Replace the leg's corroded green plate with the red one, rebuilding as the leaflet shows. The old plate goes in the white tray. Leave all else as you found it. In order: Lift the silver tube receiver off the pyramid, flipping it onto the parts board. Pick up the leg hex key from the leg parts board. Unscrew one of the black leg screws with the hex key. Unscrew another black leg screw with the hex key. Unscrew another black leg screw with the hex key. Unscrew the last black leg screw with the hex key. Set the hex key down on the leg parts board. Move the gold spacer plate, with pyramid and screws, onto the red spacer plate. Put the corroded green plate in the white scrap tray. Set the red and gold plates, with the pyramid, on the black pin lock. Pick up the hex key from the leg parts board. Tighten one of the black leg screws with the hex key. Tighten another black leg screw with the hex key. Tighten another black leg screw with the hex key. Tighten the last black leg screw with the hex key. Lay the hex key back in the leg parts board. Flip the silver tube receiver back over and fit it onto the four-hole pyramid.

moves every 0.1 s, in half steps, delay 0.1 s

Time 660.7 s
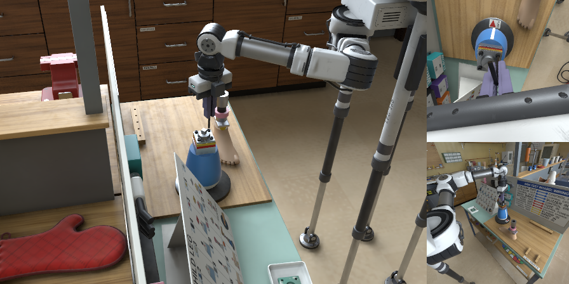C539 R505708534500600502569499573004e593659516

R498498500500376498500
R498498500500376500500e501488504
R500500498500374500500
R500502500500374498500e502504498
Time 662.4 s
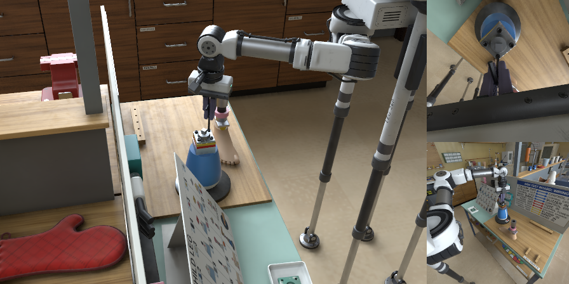C539 R504710534499600501407499537004e594655517

R500508502500614500500e496536489
R500504502500614500500e498530491
R500504502500614502500
R500504502500614500500e495528493
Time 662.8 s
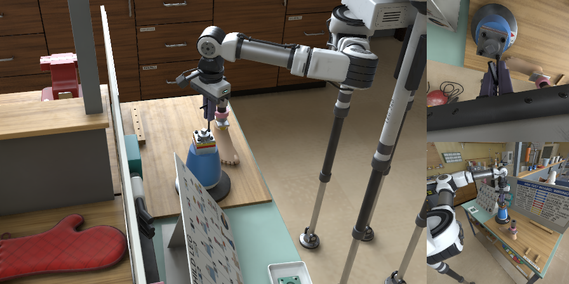C539 R504710534499600501450499587004e593661515

R500504502500616500500
R500504502500616500500e495524495
R500504502502616500500
R500504502502614500500e497524495
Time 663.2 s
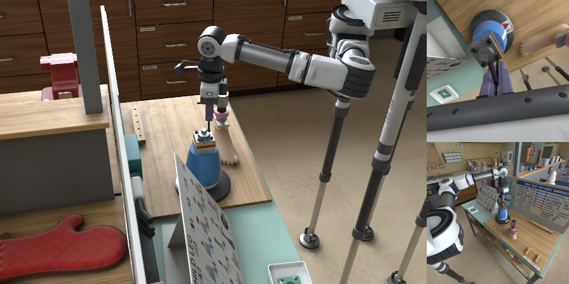C539 R504710534499600501527499596004e592666514

R500504502500614500500
R500504502500616500500e497520497
R500504502500616500500
R500504502502616500500e500512498
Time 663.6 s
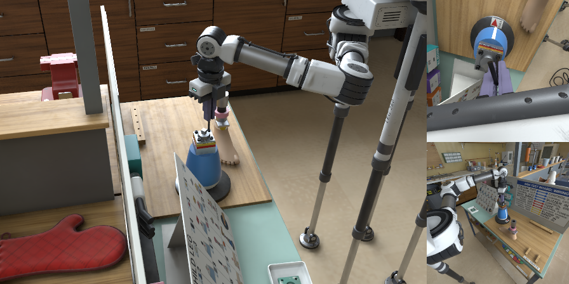C539 R504710534500600501591500541004e591670513

R502504502502614502500e504490501
R502504502502608502500
R500504502500572500500
Re498504500
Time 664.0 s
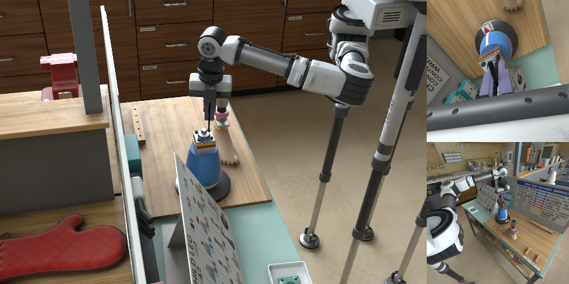C539 R505710534499600501597501477004e591670513

hold
R502504502502502500500
hold
hold
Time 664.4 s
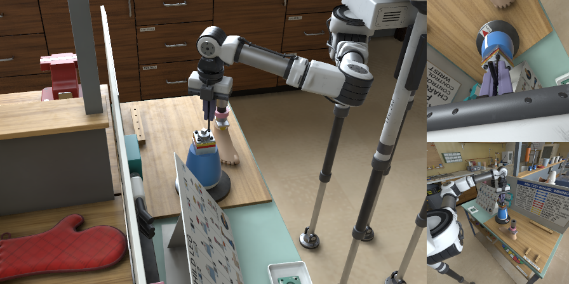C539 R505710534499600501596501471004e591670513

R500494502
R500486502502492498500
R500484502502454498500e499482504
R500492500500412500500e507476504
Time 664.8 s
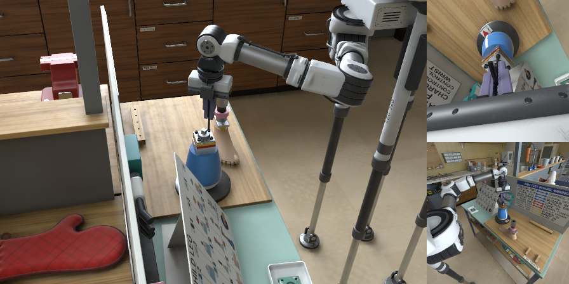C539 R504709534500600502598501482004e591668514

R500498498500388500500e507474504
R500500500500382498500
R500500500500382498500e505474505
R500500500500382498500
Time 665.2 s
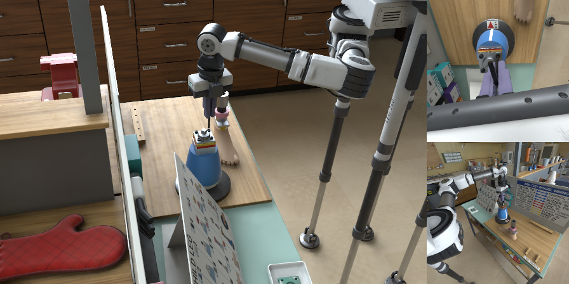C539 R504709534500600502582499557004e592663514

R500498498500382500500e507470508
R500500500502380500500
R500500500502380498500e506468510
R500500500502382498500
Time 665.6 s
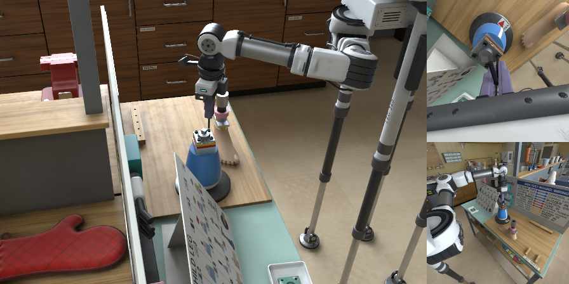C539 R504709534499600502514498599004e593658516

R500498498500382498500e501488504
R500500500500382498500
R500500500500380498500
R500500500500380500500e498504498
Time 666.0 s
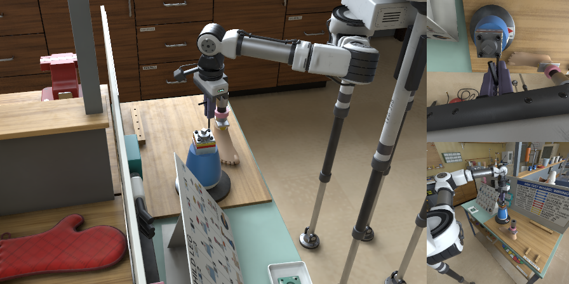C539 R504708534500600501429499571004e593655517

R500502500500382500500
R500504500502388500500
R500504500500418498500
R500506500500454500500
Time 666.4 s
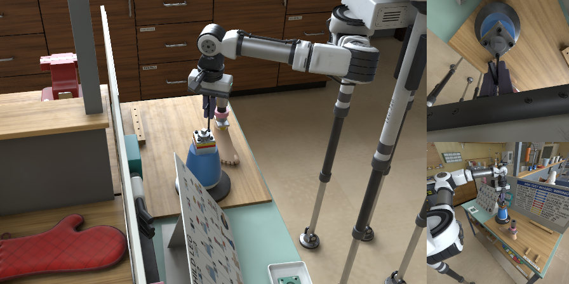C539 R505709534500600501401500512004e594655517

R500510500500484500500e497516495
R500512500e498528491
R500508500
hold
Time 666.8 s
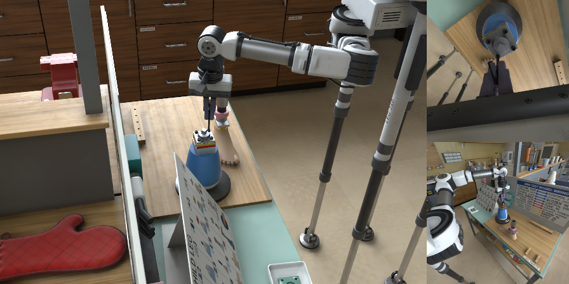C539 R504710534499600501400499508004e593658516

R500508500
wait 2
R500508500500524500500
R500508500500548500500
R500508500500564500500
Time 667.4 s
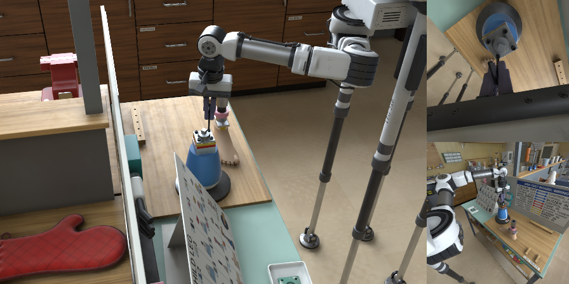C539 R505710534499600501402499518004e593660515

R500506500500564500500e497516495
R500504502500564500500
R500504502500564500500
R500504502500566500500
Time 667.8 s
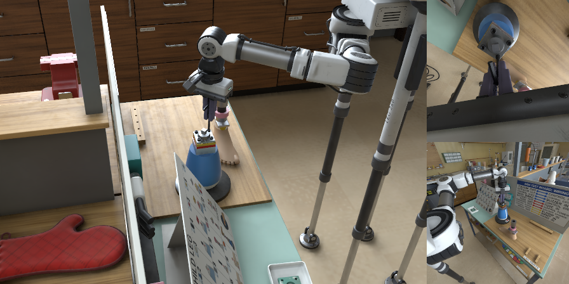C539 R504711534499600501422499562004e593663514

R500504500500566500500e498512498
R500504500500566500500
R500504502500564500500
R500504502500564500500
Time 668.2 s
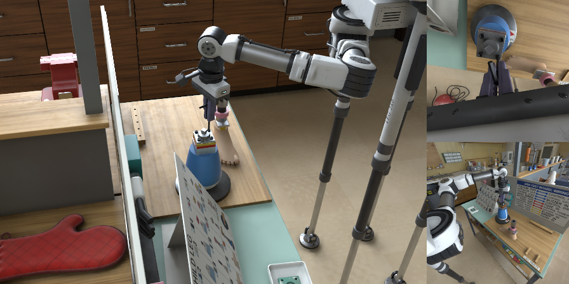C539 R504711534499600501456499590004e592666514

R500504502502564500500e498512498
R500504500502566498500
R500504500500566500500
R500504502500564500500
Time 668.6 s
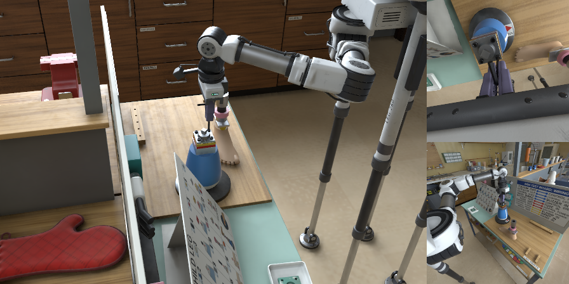C539 R504711534499600501493498600004e592668514

R500504502500564500500e498512498
R500504502500564500500
R500504502500566500500
R500504502502566500500e496512499
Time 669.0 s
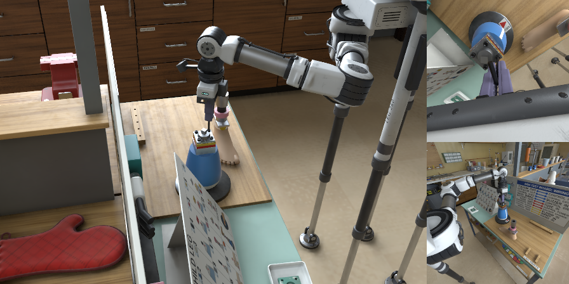C539 R504711534499600501541500591004e591670513

R500504500502566500500
R500504502500564500500e498506500
R500502502500564500500e502484502
R500502502500566500500e503478503
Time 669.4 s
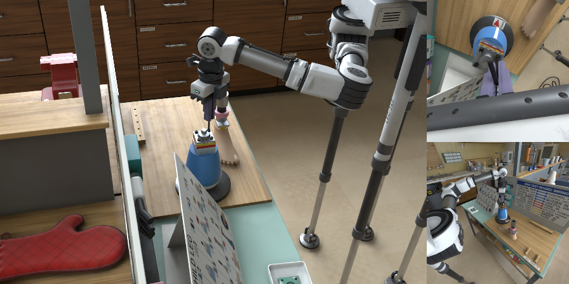C539 R504711534499600501576500566004e591670513

R500504502500564500500
R500502502500550500500
R500500500500492500500
hold
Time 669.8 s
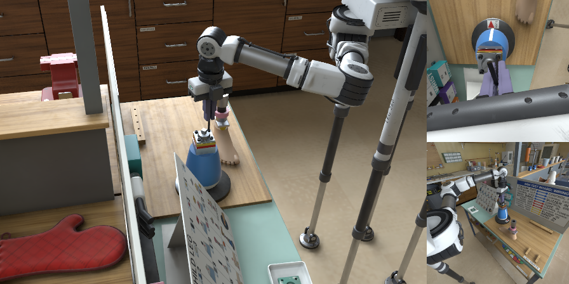C539 R504711534500600502590500544005e591670513

hold
hold
hold
R500478500502490500500e499482504
R495458505502476500500e492468508
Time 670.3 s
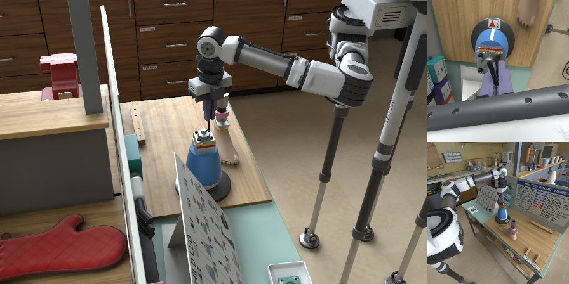C539 R504710534499600501586500551005e591669513

R472452533500456500500e468460518
R447466566500442498500e434464529
R424488594500440498500e412472538
R416504605500446500500e402482546
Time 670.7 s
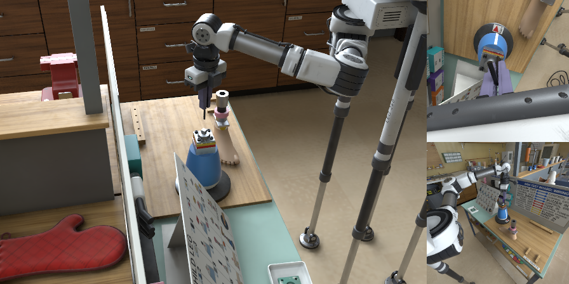C539 R498702542500600502566499575005e581662519

R411512610500452500500e398488554
R411512610500452500500e399492562
R411516610500452500500e401496569
R413522608500454502500e406502574
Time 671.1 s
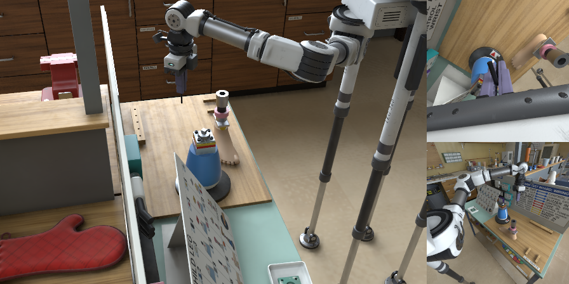C539 R478705567500600502532498595005e560660531

R418540605500456502500e412512575
R421558600502456502500e418524574
R425574592502456500500e422536575
R428582589502458500500e428542578
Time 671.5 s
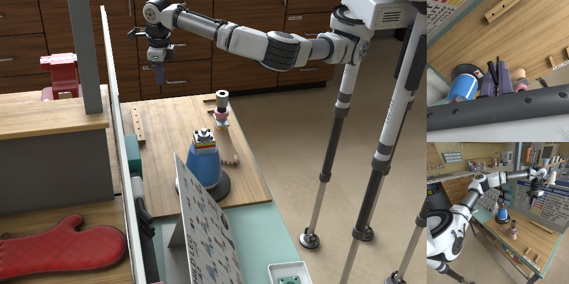C539 R464713585500600502506498600005e543664546

R430586587500460500500e432546586
R430586587500460502500e437548593
R433584582500462502500
R439582573500464502500
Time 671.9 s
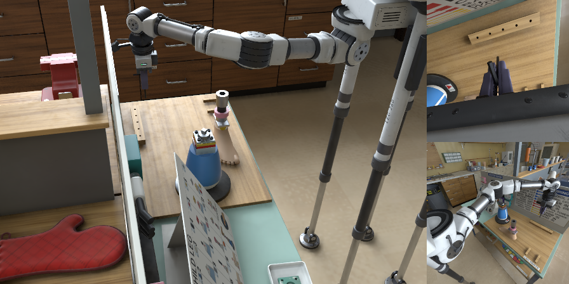C539 R450730603500600502478498597005e530673565

R456580552500474502500
R473574531500484500500
R487570512
R497562503e498528508
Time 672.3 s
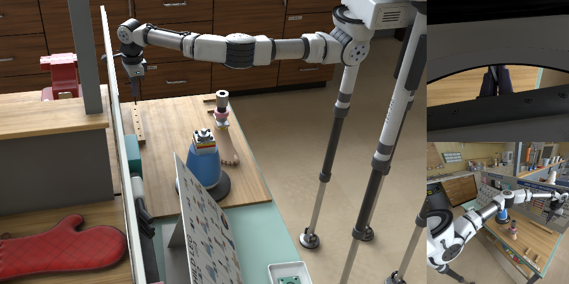C539 R442747613500600502462498592005e525683577

R500540500
R500514498
hold
hold
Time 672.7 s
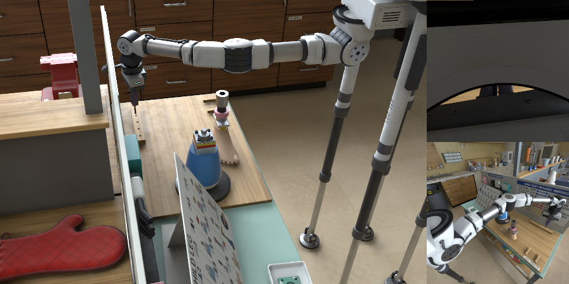C539 R442752613500600502462498592005e525685577

R500500500
R500502500
R502506500
R502510500
R502512500
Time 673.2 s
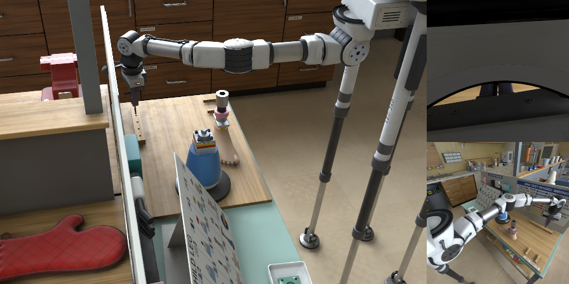C539 R442753613500600502462498592005e525685577

R500512500
R500510500
R500510500
R500512500
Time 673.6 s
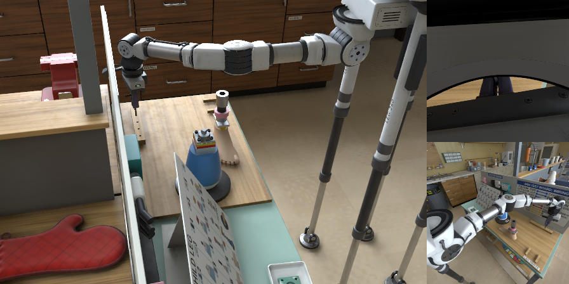C539 R442755613500600502462498593005e525687577

R500512500
R500512500
R500510498
R498510498
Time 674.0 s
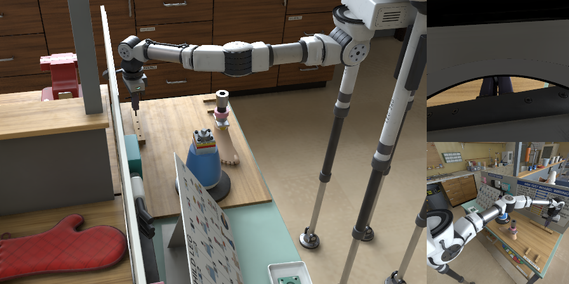C539 R442758613500600502462498593005e525688577

R498510498
R498512498
R500510498
hold
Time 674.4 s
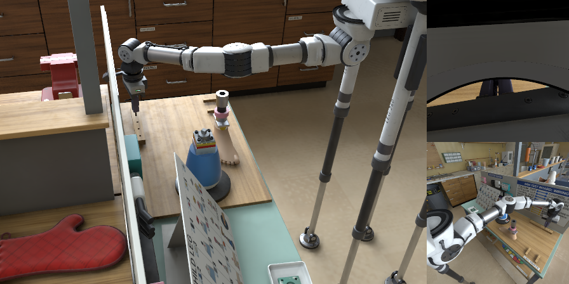C539 R442759613500600502462498593005e525689578

R500500500
hold
hold
hold
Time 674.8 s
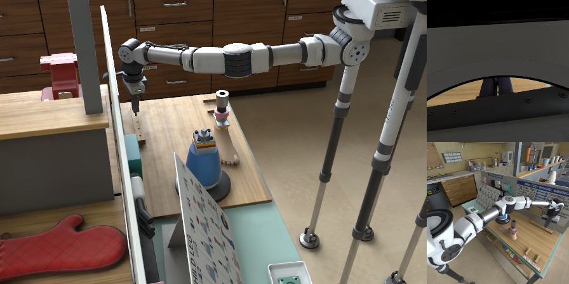C539 R442759613500600502462498592004e525689578

hold
hold
R498500498500500500518
hold
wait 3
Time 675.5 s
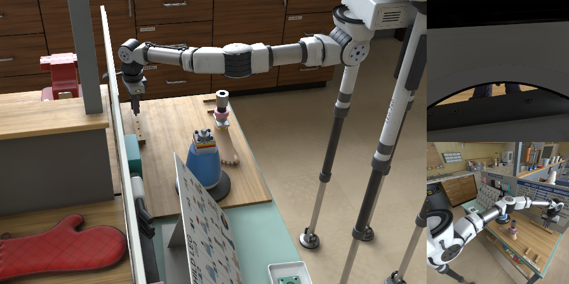C539 R442759613500600502462498592022e525689578

hold
hold
hold
R500470500
R502440498498500502506
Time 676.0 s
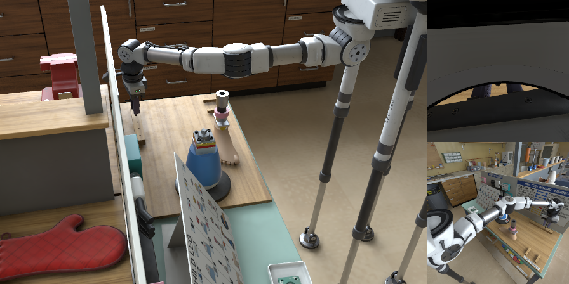C539 R442756613500600502462498593022e525688577

R501420496497506503500
R503426495498516508500
R503452488498532518500e518466445
R502482480498548528500e532476417
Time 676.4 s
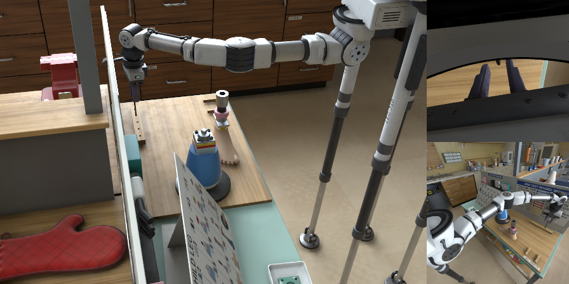C539 R442744611491600501477497597028e527681571

R505500479499556533500e538488410
R504502480501558533500e541500413
R506504483501558533500e545508418
R504504482501558533500e548514422
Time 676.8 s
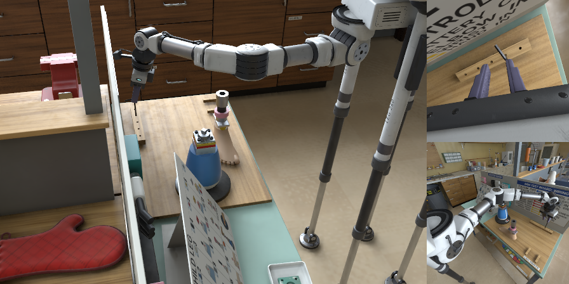C539 R443744608472596507512496599028e535680554

R505506489505558532500e546524430
R503510495510558531500
R502516500516558530500
R501522504522556529500
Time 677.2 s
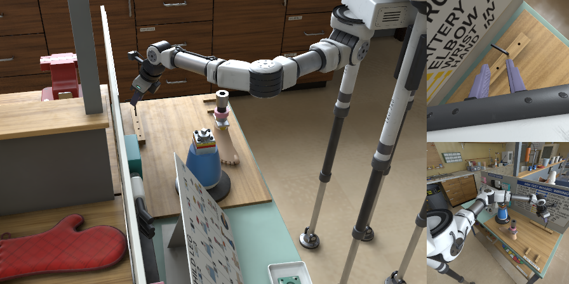C539 R444746606458585531555497583028e544687541

R500524508525556528500
R502524509525556526500
R504524509523556525500
R504522509523550525500
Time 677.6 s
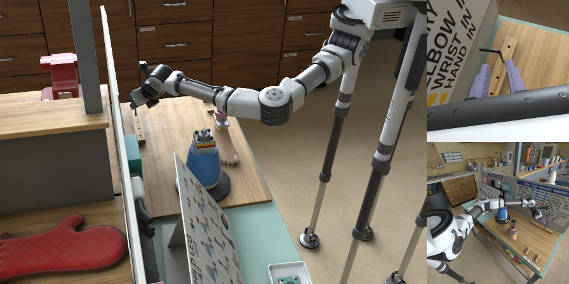C539 R444750608461569561583497556028e550707537

R503514507515532518500
hold
R502498500500504502500
R502500500e498492498
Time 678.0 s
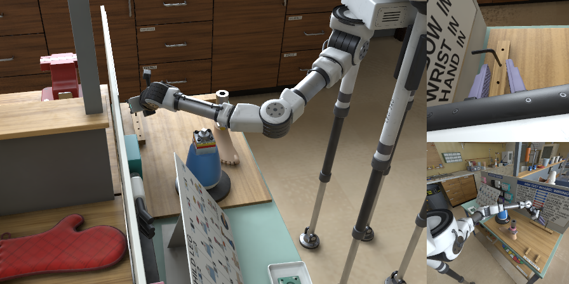C539 R445751608464564568588500548028e552714539

hold
R498500500
hold
R496506507
R490516518
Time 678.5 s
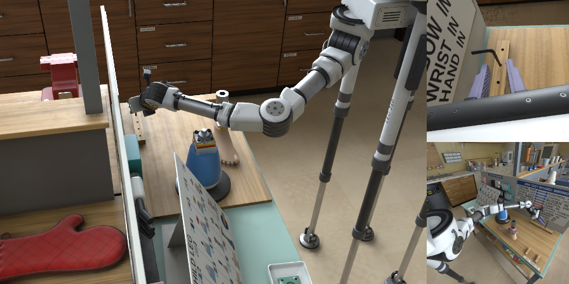C539 R444751608464564568588500547028e551713539

R484526527
R481528529
R486522526
R493512513
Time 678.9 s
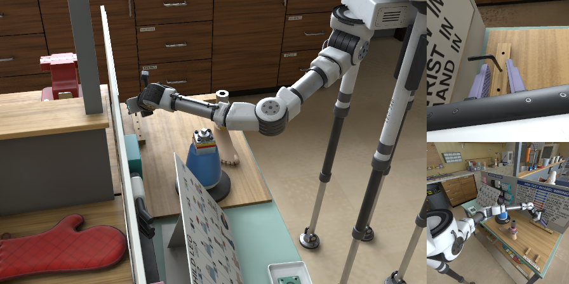C539 R441756613464564568588500547028e548716544

hold
R498500498
hold
R500500500500500500472
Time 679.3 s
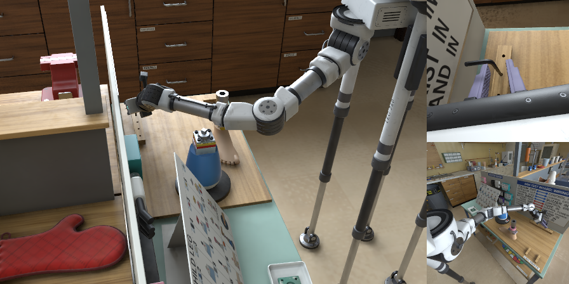C539 R441757614464564568588500547028e547716545

hold
hold
hold
hold
hold
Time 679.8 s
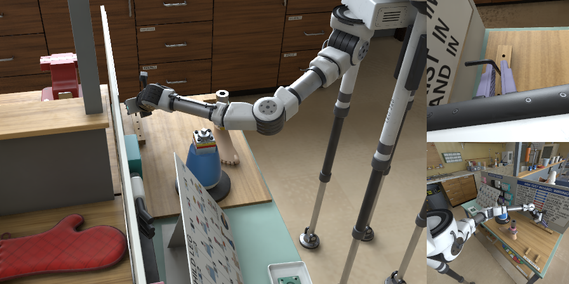C539 R441757614464564568588500547005e547716545

hold
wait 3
R498478500
R500454500e496472489
R508432502494500499500
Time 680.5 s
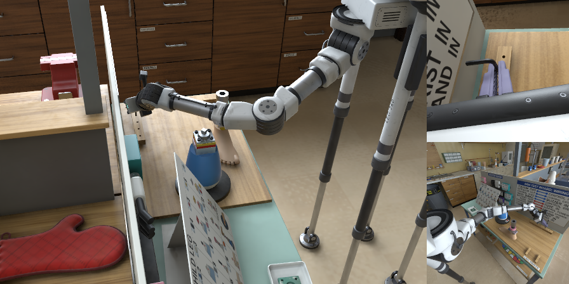C539 R441753615464564568588499547004e547714544

R525428507485502495500
R565440520462506486500e493400476
R604456531442510477500e487368485
R627468536428512474500
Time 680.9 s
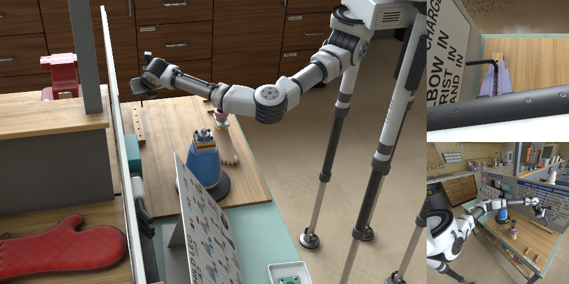C539 R456741619474584547590504543004e546695539

R634476535424512471500e467356538
R636492536423512469500e457372568
R634508533423510469500e452394590
R630532532424510471500e446434605
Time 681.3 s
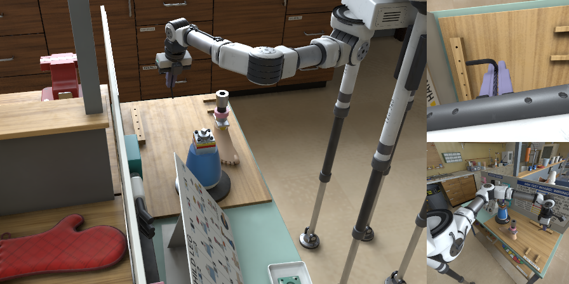C539 R482740625494600498594506533004e539670550

R624550531428512472500e444466617
R620564532430512473500e441500630
R616564531432510473500e445518640
R602560528442508477500e455536630
